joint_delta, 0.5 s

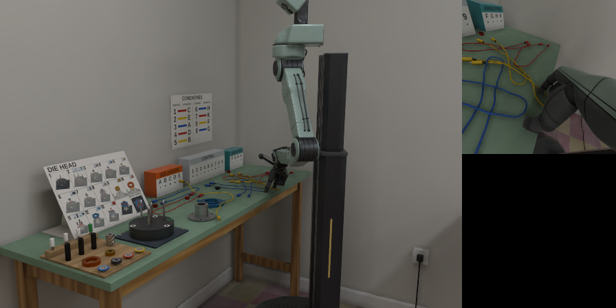R joints 75 -42 125 -15 -42 55, 137 -239 17, 32 -16 -93, -43 -90 1, 49, tips 25 8 149, 21 100 150, 8 53 87, -13 48 77. Torso joints 778. Base. Camera 193 1939 586, 7 -98 -18, -100 -7 0

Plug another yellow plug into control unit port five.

R496489548504454491498t494502500i498501500m500500495r500501495 T499 B500500500
